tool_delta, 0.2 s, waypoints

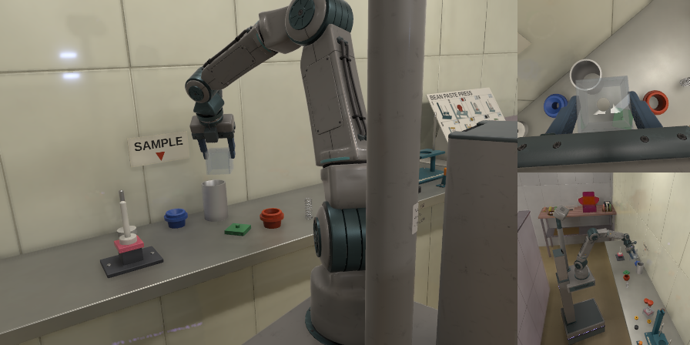R -123 207 1087, 5 86 50, 99 0 -10, 66. Base. Camera 423, -1 24 97, 100 6 0

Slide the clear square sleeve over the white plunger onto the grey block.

R469466469507500488497 B500500500
